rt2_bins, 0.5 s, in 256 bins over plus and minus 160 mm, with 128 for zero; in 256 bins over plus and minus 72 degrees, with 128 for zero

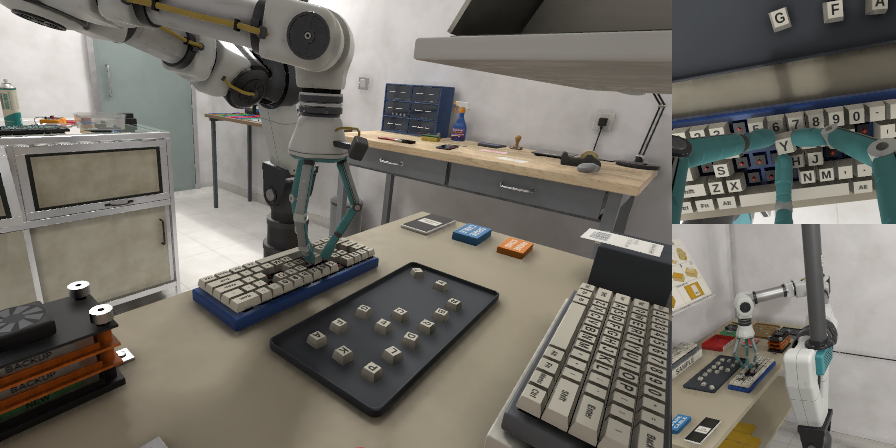R 423 -347 59, 1 1 -100, -64 -77 -1, 16, tips 0 -15 199, 12 7 200, -12 7 199. Base. Camera 802 -766 300, -60 73 -33, 76 65 7

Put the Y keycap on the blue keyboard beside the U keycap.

0 126 127 127 127 128 123 235 128 128 128 128 128 128 128 128 128 128 128 128
